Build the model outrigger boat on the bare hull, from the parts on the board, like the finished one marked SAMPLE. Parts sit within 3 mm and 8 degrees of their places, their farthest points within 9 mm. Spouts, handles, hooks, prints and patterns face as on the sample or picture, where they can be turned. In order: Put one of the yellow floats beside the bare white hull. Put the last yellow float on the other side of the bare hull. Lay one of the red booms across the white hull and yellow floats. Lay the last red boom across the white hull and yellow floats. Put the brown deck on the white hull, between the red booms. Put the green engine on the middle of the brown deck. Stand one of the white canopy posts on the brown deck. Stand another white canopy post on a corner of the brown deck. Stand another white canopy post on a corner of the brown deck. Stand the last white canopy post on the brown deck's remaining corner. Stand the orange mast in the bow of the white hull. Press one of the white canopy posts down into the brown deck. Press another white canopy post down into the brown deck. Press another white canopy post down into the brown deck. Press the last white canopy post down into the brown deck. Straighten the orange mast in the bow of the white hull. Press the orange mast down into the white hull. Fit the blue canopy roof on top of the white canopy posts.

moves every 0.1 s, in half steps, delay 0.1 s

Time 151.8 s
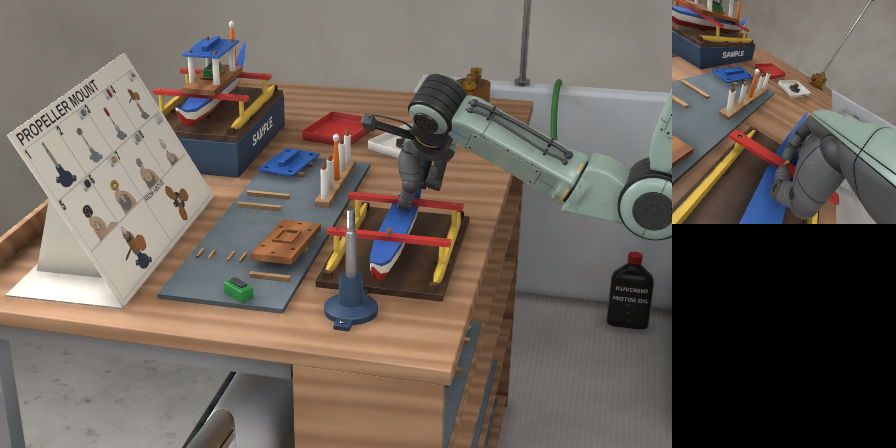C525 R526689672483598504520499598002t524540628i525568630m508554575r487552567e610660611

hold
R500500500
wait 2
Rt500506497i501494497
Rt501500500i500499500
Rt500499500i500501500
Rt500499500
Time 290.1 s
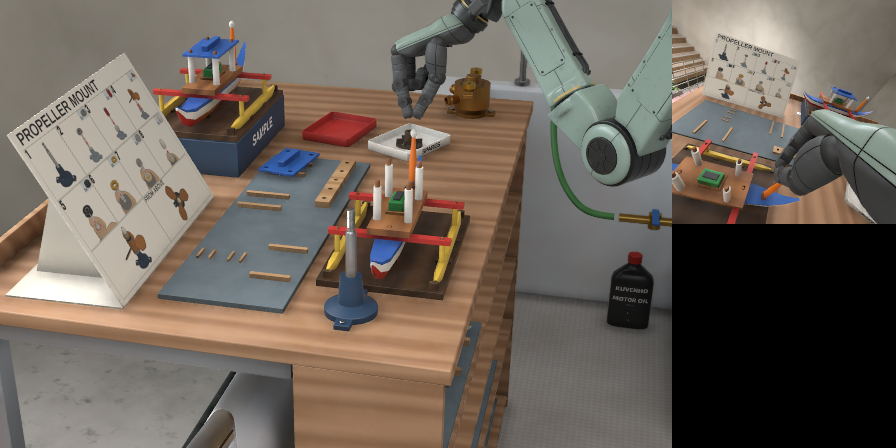C525 R528651686488596474409500542000t518547648i523562650m508553582r486550573e605652639

hold
hold
R501502504500506500500
R503506508500514500500
R504512509500520500500
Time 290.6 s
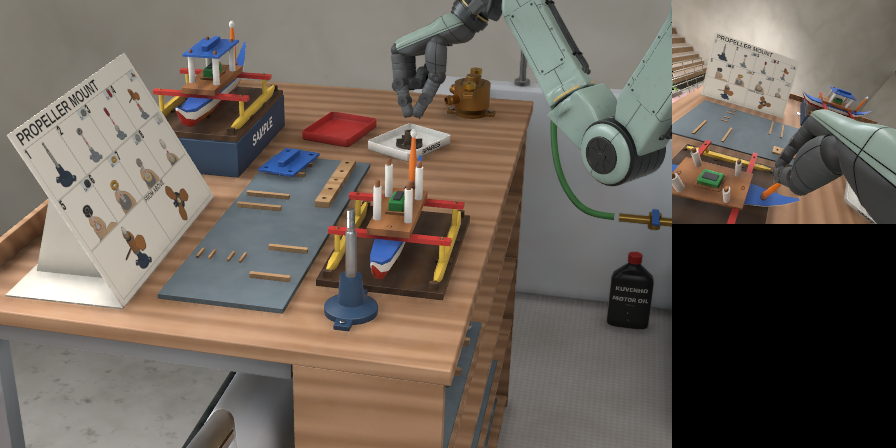C525 R528651687488596474410500544000t518547648i523562650m508553582r486550573e605652639

R504514511500522500500
R505516513500524500500
R504514511500522500500
R503514508502514500500
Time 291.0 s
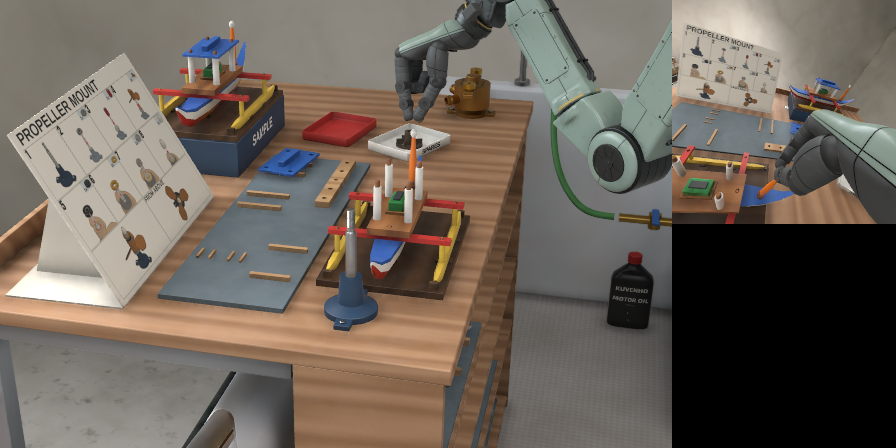C525 R529654689483596476418500558000t518547648i523562650m508553582r486550573e607654636

R503512504502508500500
R500510502
R500508500
hold
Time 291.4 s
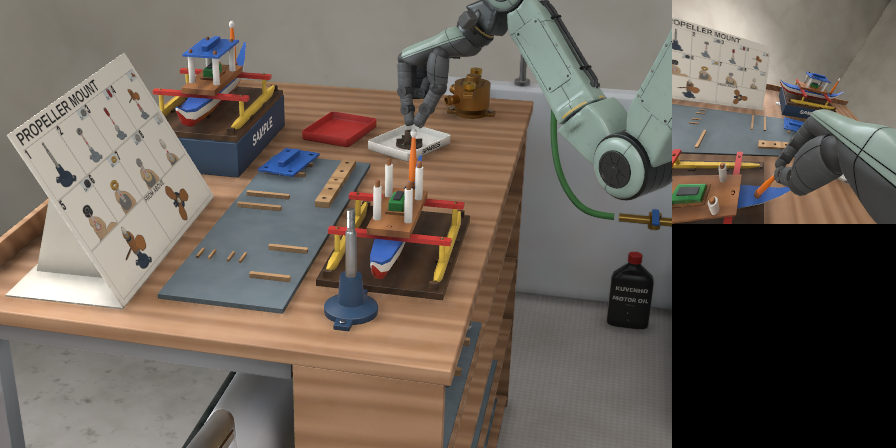C525 R530657691482596478423500564000t518547648i523562650m508553582r486550573e608655633

hold
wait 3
R498506500500502500500
R496512501
R496514501
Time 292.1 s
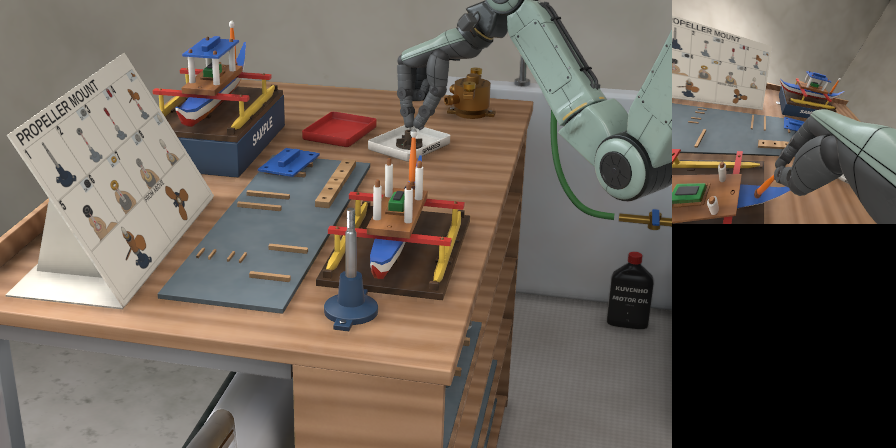C525 R529658691482596478423500564000t518547648i523562650m508553582r486550573e609655633

R498512500
R500512498t501504499i501493498m500500501
R501512496t501504499i501492497
R500512490t501504499
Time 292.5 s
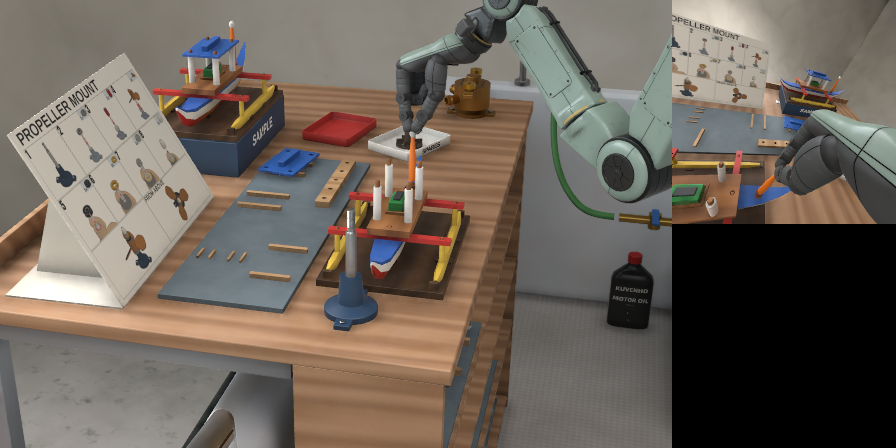C525 R529660691481596478424500564000t519549647i523561650m508553582r486550573e609656632

R498504488t501506499i500496499
R498500488t502507499i501495499m500500498r500500499
R500500488t502508498i501492497m500500497r500501498
R499502486498500500500t502510497i501490496
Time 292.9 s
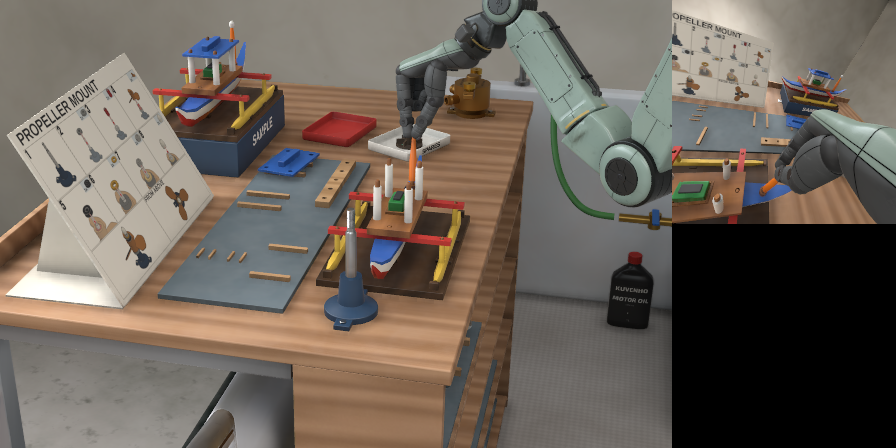C525 R529661689482596478424500564000t518548648i523562650m508553582r486550573e610656630

R497502486t503511497i501489496m500501498r500501498
Rt503512497i502488496m500501498r500500498
R500502498t503512496i502487495m500501497r500501498
Rt503504498i501494498m500500497r500501497
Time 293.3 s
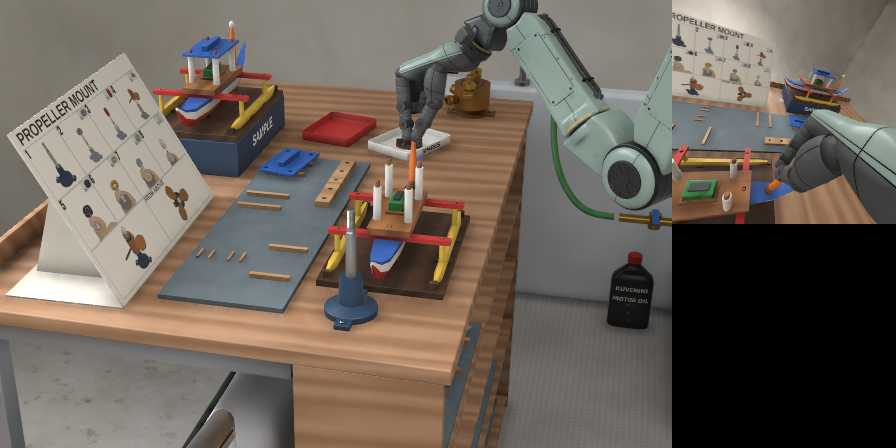C525 R528662686481596477424501565000t517549648i523562650m508554579r486551570e611657629

Rt502501499i500498499m500499500r501500500
Rm500499503r500499502
Rm500499504r500499504
Ri501497499m500500503r500499503
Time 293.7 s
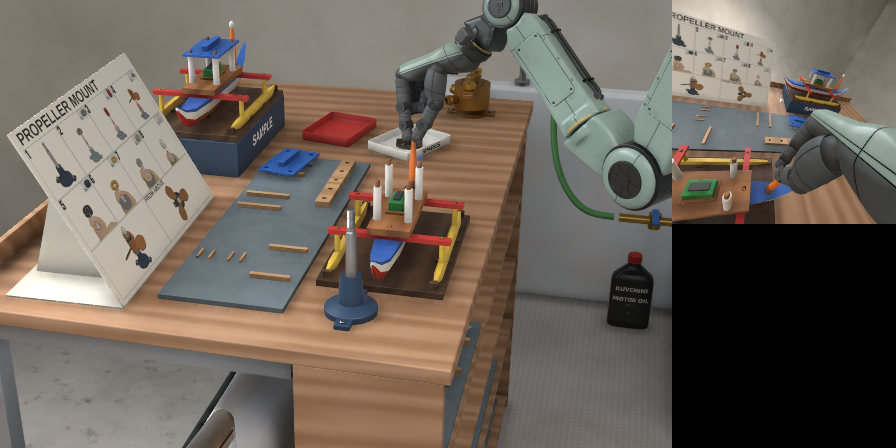C525 R529662686481596477424501564000t517548648i523562650m508553578r487551569e611657629

Rm500500502r500499502
hold
R500498500m500500501r500500501
R500496500i500498499
R500494500
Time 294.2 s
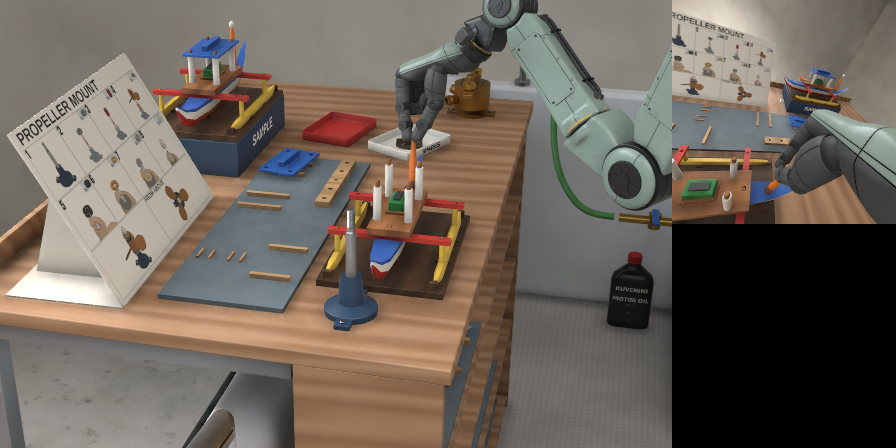C525 R529662686481596477424501564000t518548648i523562650m508553581r486550572e611657629

R500492500
R500492500
R498494500
R500492500t502501499
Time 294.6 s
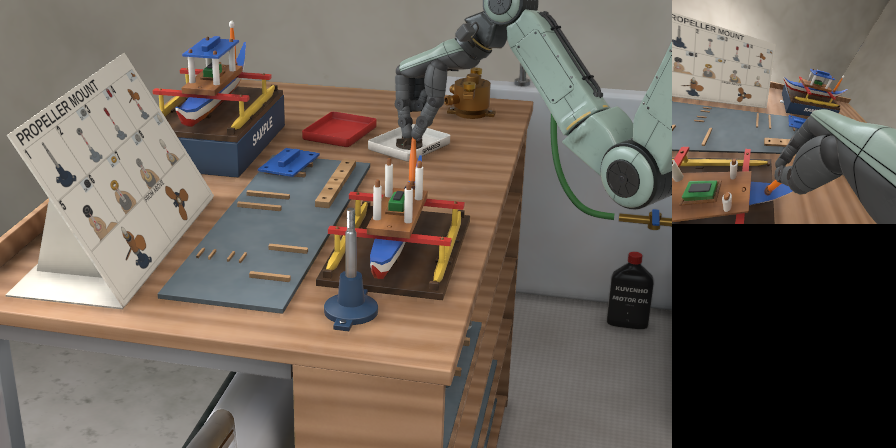C525 R529660686481596477424501564000t518548648i523563650m508553582r487550573e610657629

R500488500
R500476500
R500466500t501502500
R500468500
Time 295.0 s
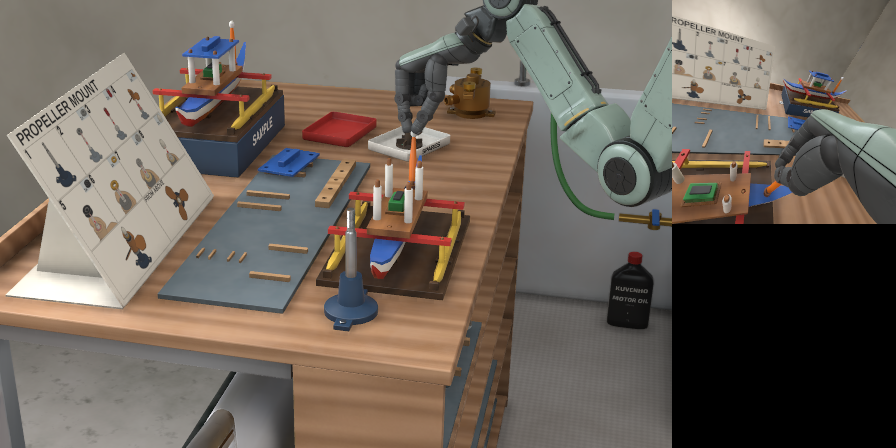C525 R528657686481596477424501564000t518548647i523563650m508553582r487550573e609656631

R500476500
R500486500
R500492500
R500496500
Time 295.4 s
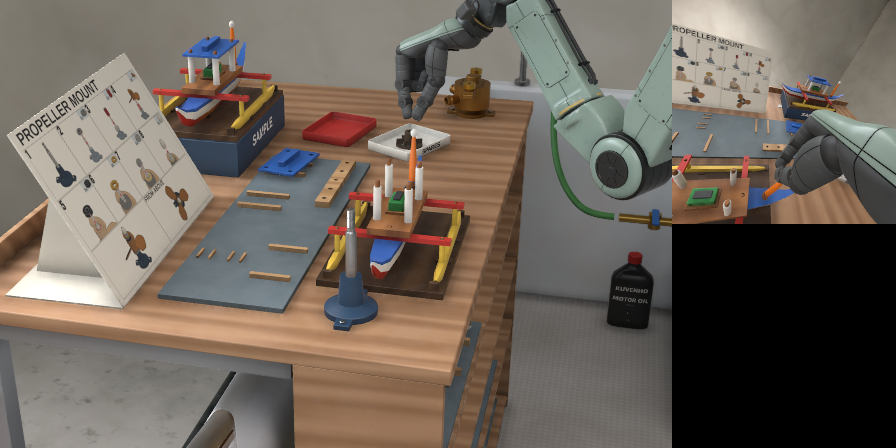C525 R528652686481596477424501565000t518548648i523563650m508553582r487550573e607655633

R500498500
hold
hold
R501510514
R501520528
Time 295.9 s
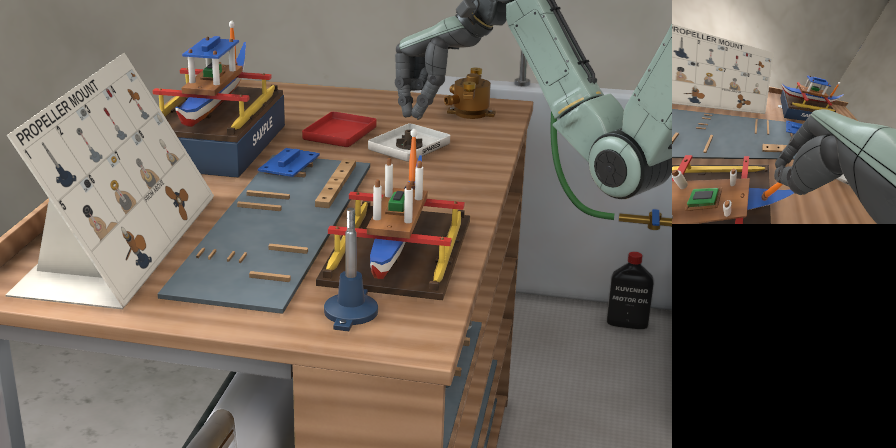C525 R528651686481596477424501564000t518548648i523563650m508553582r487550573e606654634

R501526536
R501528538
R501524528
R501518514
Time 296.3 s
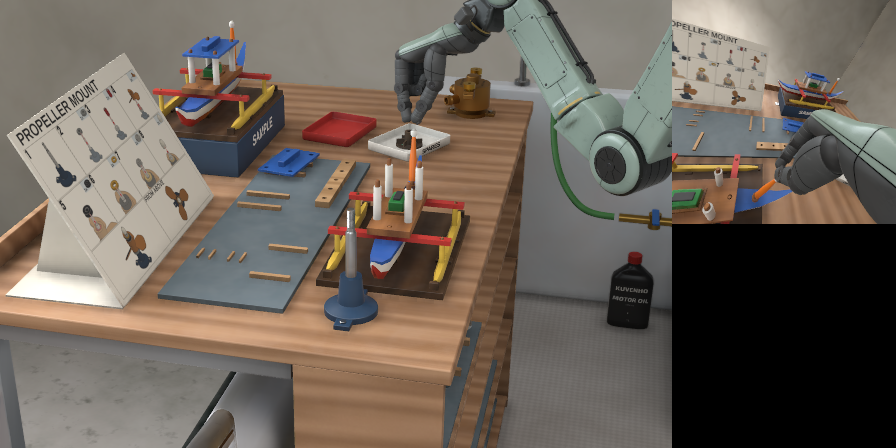C525 R529657694482595477423501564000t518548648i523563650m508553582r487550573e607654636

R501512506
R500508500
Ri501494498
hold
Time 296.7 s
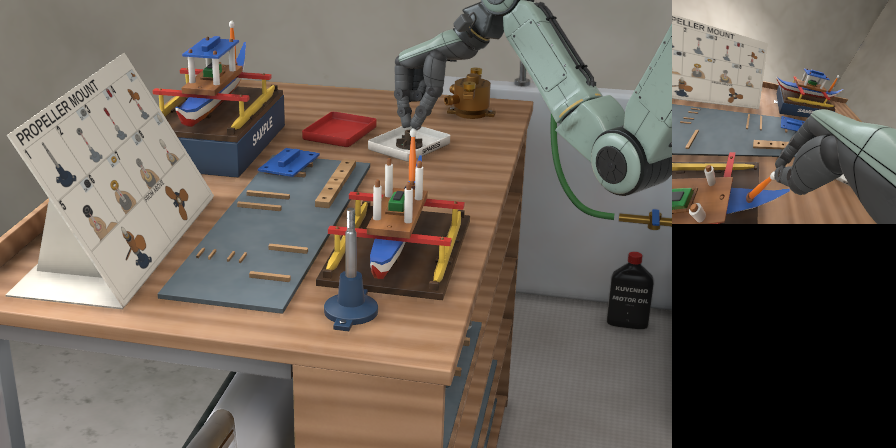C525 R529659696481596477423501564000t518548648i523563650m508553582r487550573e608654636

hold
Rt501501499i501495499
Ri501496499
Ri500499500
hold
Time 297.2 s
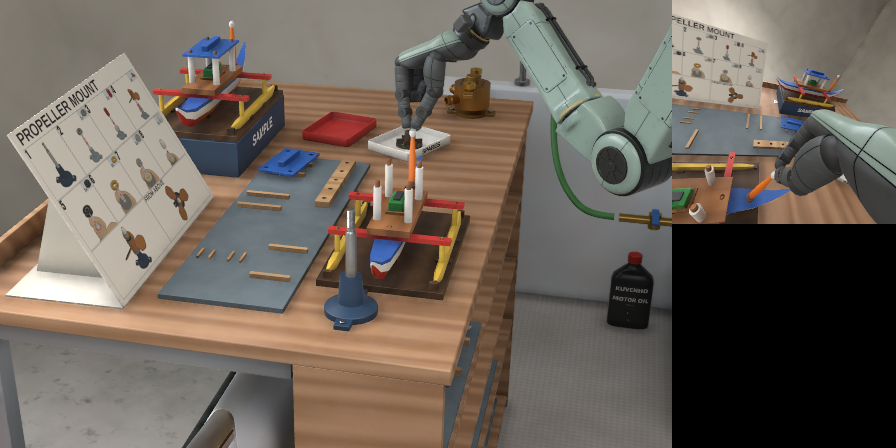C525 R529660695481596477424501564000t518547647i524562650m508553582r487550573e608654635

R500500500
R500498500
R501488494502500502500
R504480489
R504488489
R501502494
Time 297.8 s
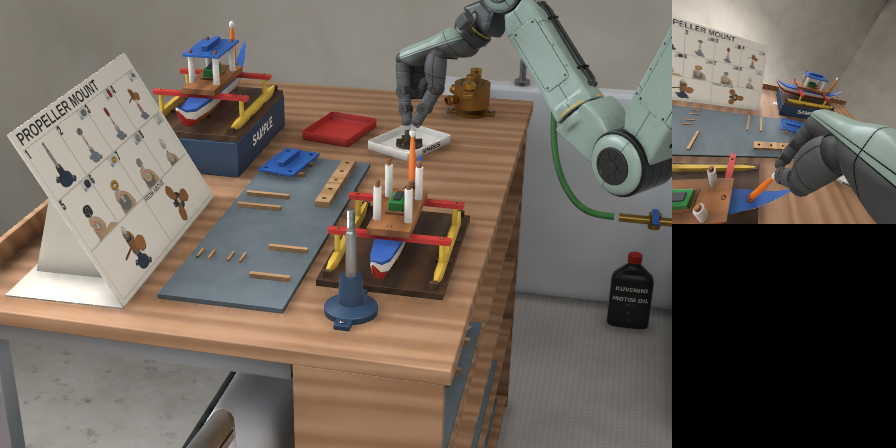C525 R529657694481596478424499565000t518547647i523562650m508553582r487550573e608654635

R500510498
R500508500
Rt501503500
Ri500498499
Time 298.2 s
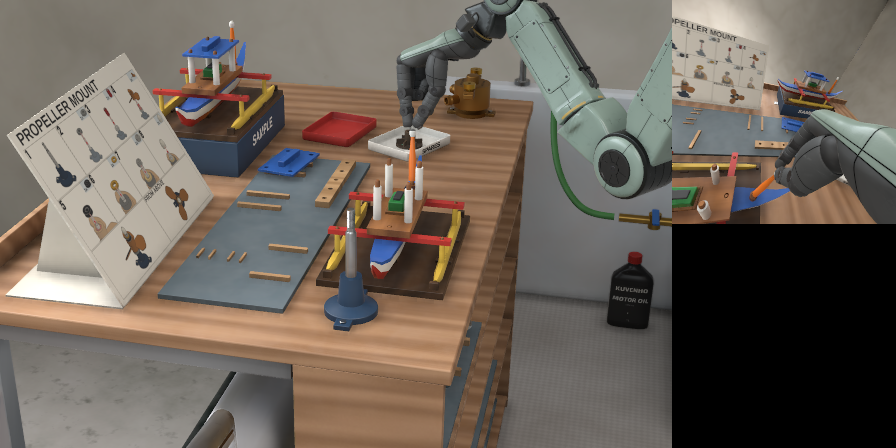C525 R529658694481596478424499564000t518547647i523562650m508553582r487550573e608655634

R500500500
hold
hold
R498504502
R496506503500498498500
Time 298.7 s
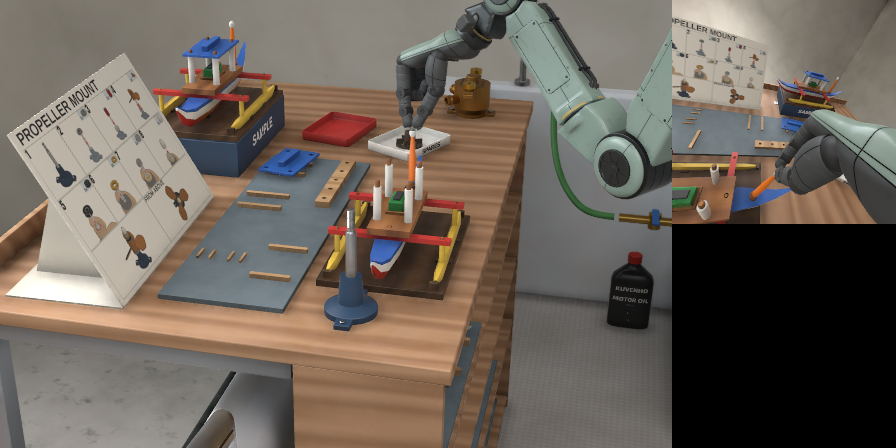C525 R529659694481596478424499564000t518548648i523562650m508553582r487550573e608655634

R496510503
R498512500
R499510496i501494498
R501508492t501504499i501492498m500500501
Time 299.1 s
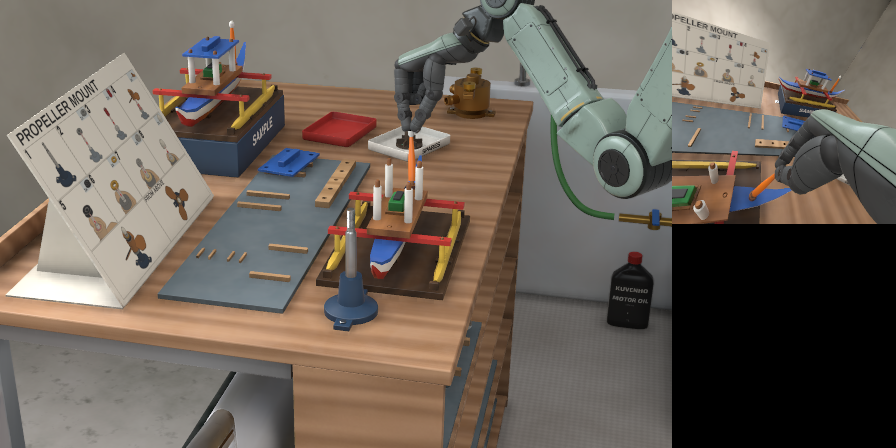C525 R529660694482596478423500564000t518549647i523562650m508553582r487550573e608655634

R501508484t502504499
R500504480i501493498
R498502478t502506498i500495498m500500498r500500499
R498500478t502507498m500500497r500500498
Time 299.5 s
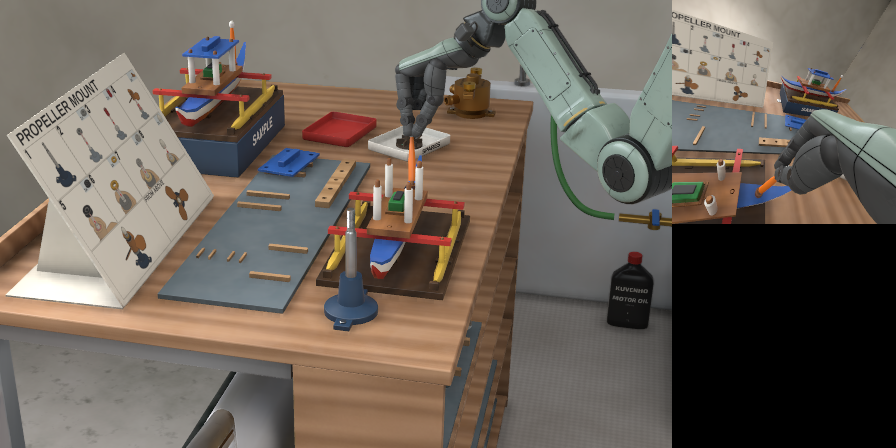C525 R529662691482596478423500564000t517548648i524559650m508553583r487550573e609656632

R500500480
R501502482t503510498i500494498
R500502488i501494498
Rt504510498i501495499
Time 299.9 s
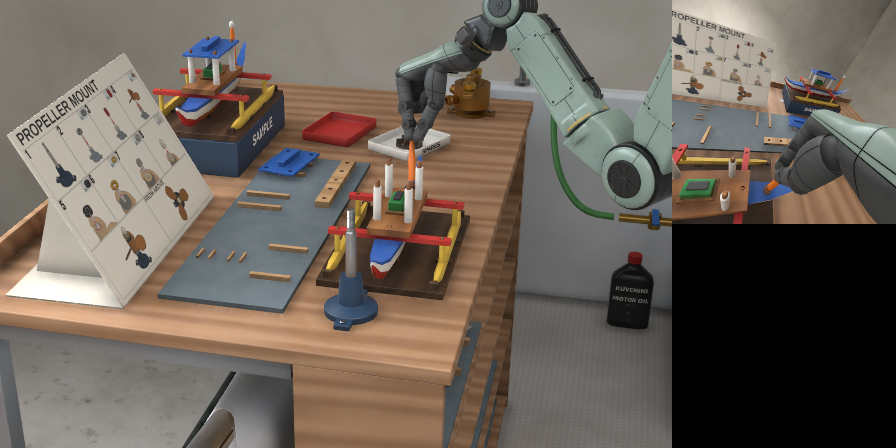C525 R529662686482596478423500564000t516547648i523559649m508553580r487550571e610657629

Rt503503499i500499500
Rt503501499i500501500m500500503r500500502
Rt503502499i501499500m500500504r500499504
Rt503503499r500499503
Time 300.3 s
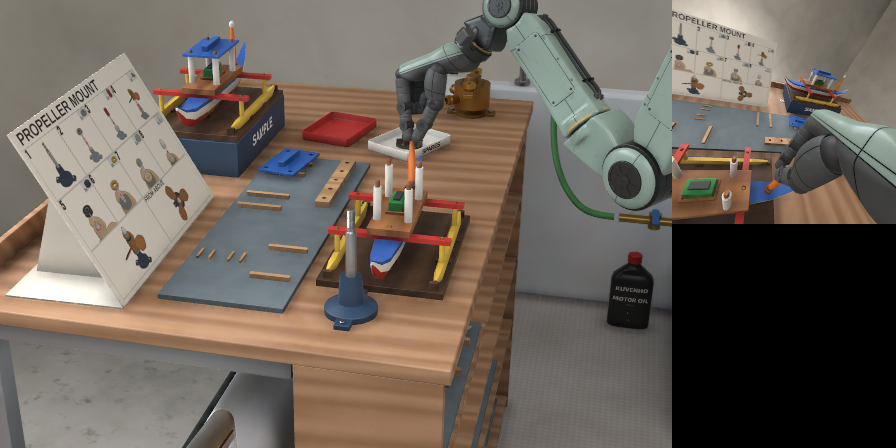C525 R529662686482596478423500564000t517547648i523562650m508553581r487550572e611657629

Ri500497499m500500501r500500501
Ri500497499m500500499
Rt502503499r500500499
Rr500500499
R500496500i500498499
R500494500
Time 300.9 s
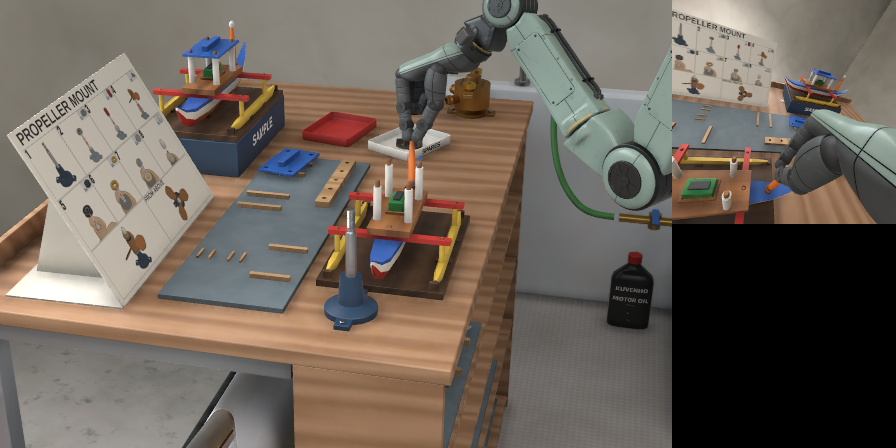C525 R529662686482596478423500564000t517548648i523562650m508553582r487549573e611657629

R500494500
R500494500
R498492500t502502499
R500490500
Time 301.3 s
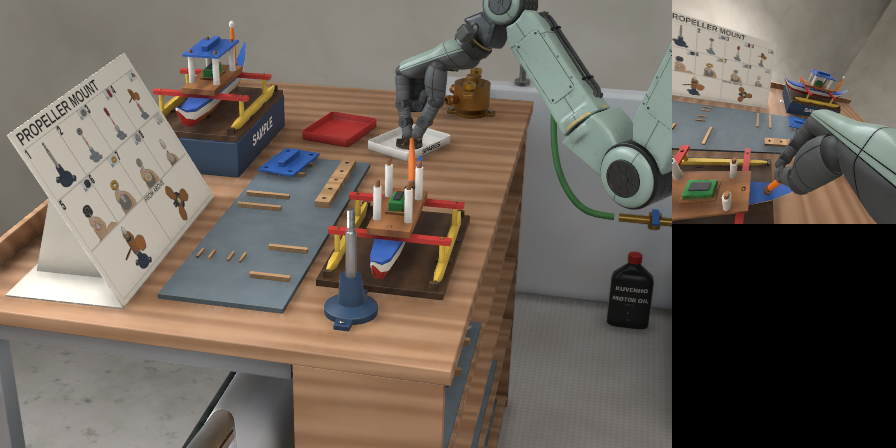C525 R529660686482596478423500564000t518548648i523562650m508553582r487549573e610657629

R500486500
R500476500
R500468500
R500470500
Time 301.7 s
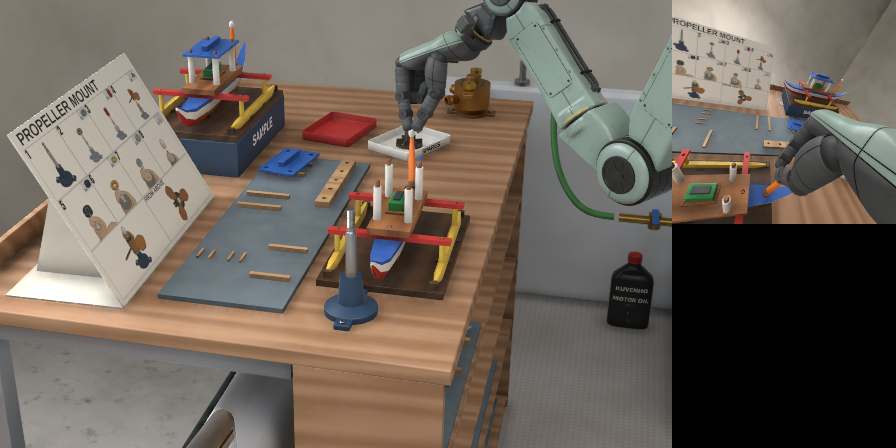C525 R528656686482596478423500564000t518547647i523562650m508553582r487549573e609656631

R500476500
R500484500
R500490500
Ri501498500
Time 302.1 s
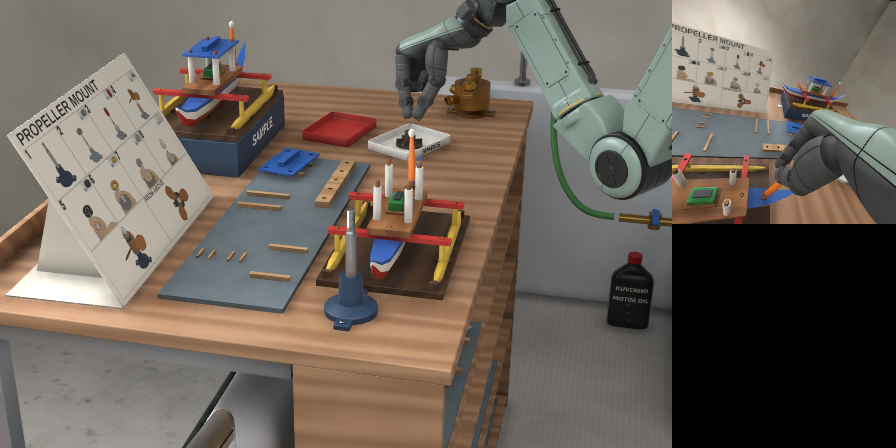C525 R528652686482596478423500564000t518547647i523562650m508553582r487549573e607655633

hold
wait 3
Rt501502500i500499500
Rt501495502i499509502m500499505
Rt500476504i500528504m499500524r500500501
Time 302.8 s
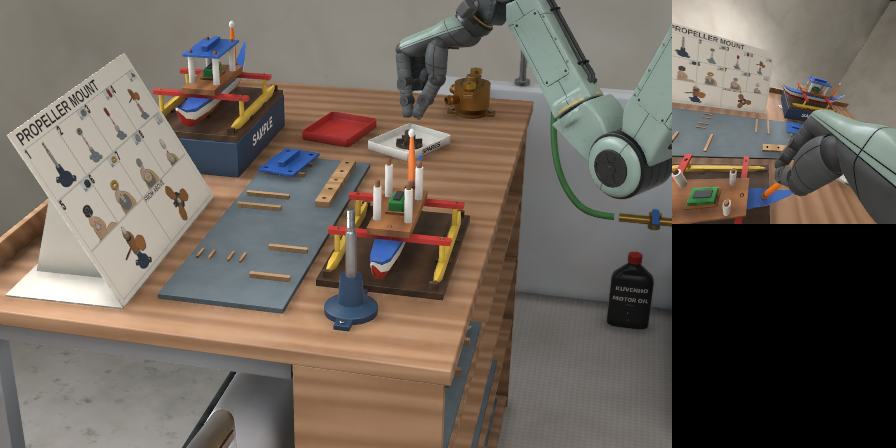C525 R529651686482596478423500564000t518547647i524562650m508553582r487549573e606654634

Rt499464503i501551501m498529556r500499503
Rt501454500i506556497m500557558r500499505
Rt502460496i507539495m501568537r500499505
Rm502545511
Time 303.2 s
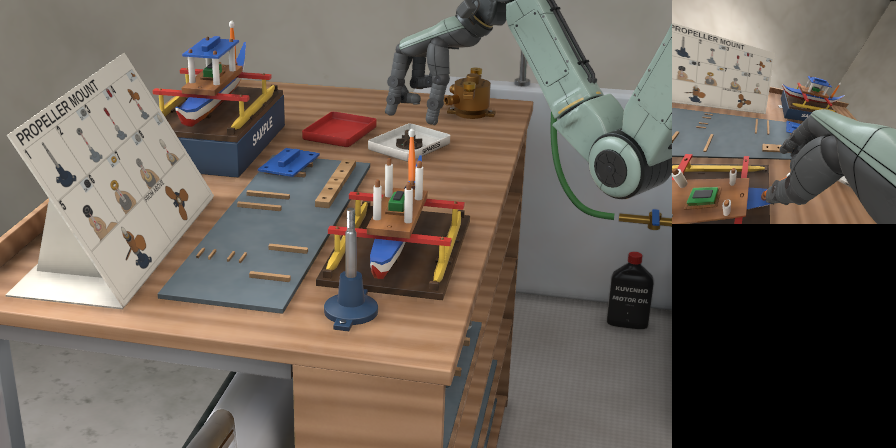C525 R529651686482596478423500564062t517511652i525606654m506578639r487548576e606654634

Ri503506498m501522501r500500502
Ri501502499
Rt500501501i500497501m500498500
R499502508496498499500t500506502i500493501m500492500
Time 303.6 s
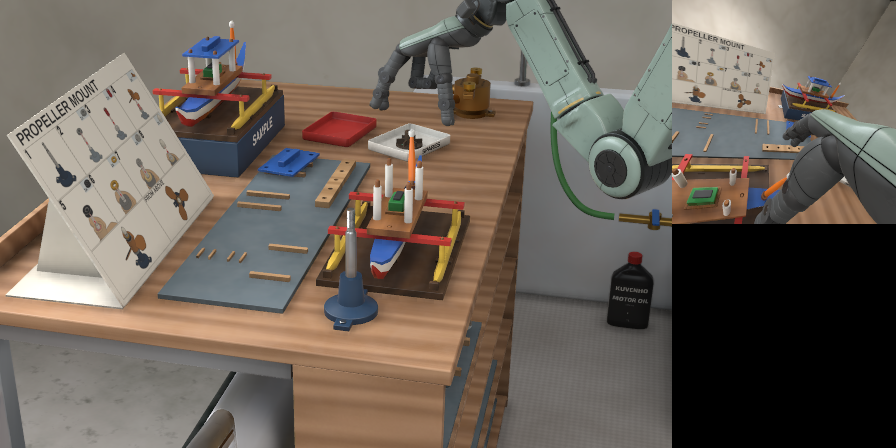C525 R529651686482596478423500564115t520486647i531625649m508625650r487548580e606654634

R499506516489494498500t500509502i500490501m500489500
R498506521487492498500t500511501i500489500m500489500
R498506521487492498500t500511500i500490500m500489500
R498506521487494498500t500509500i500490500m500490500
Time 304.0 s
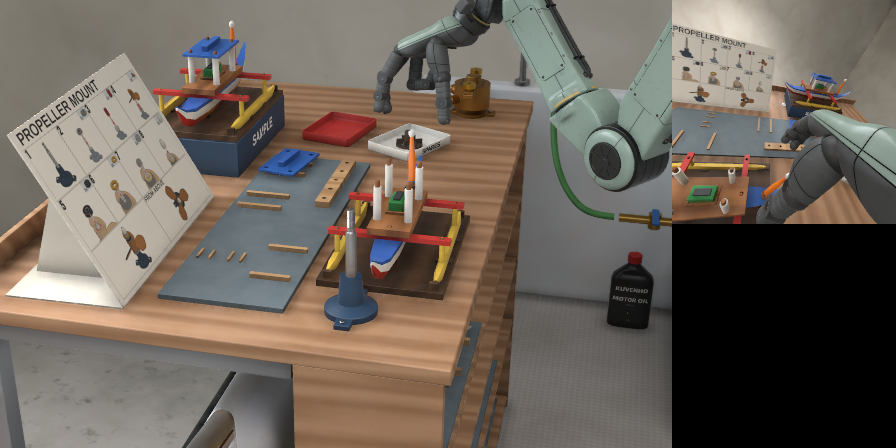C525 R528652688484595472421504561102t520494649i531616650m508615650r487548580e605653638

R498506521487494498500t500509500i500490500m500490500
R498506521487492498500t500509500i500490500m500489500
R498506521487492498500t500509500i500490500m500489500
R500508520487494498500t500508500i500489500m500489500
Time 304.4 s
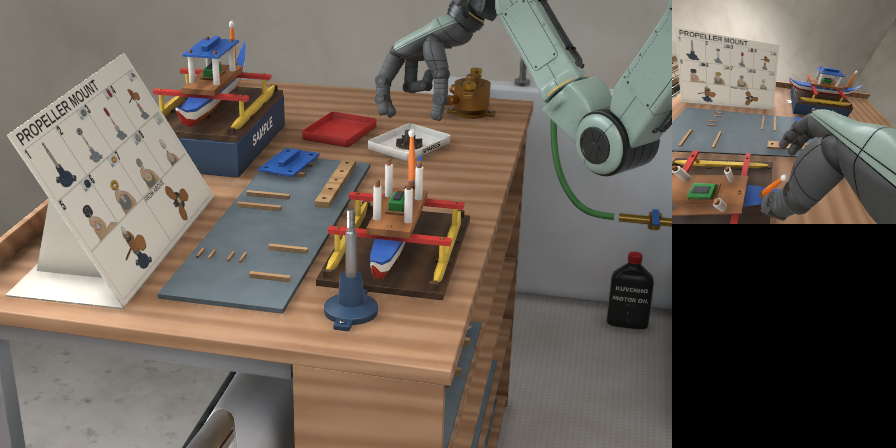C525 R528653693487591461417512555073t520508649i531601650m508600650r487548580e603649645

R497506519489494498500t500509500i500489500m500489500
R497506519489492498500t500509500i500493500m500494500
R498506521487492498500t500509500i500494500m500495500
R498506521487492498500t500510500i500496500
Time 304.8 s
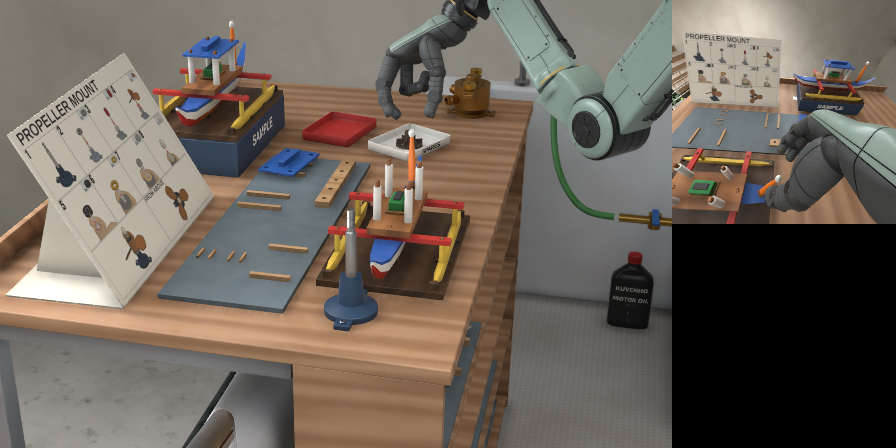C525 R528655697491587452415518549049t520519649i531588650m508587650r487548580e601645651

R498506521489494498500t500502499i500496499m500496499r500500499
R498506521489494498500t500501500i500499500m500499500r500501500
R499506518487492498500t500502500r500501500
R499508518487492498500t500505500i500498500m500499500
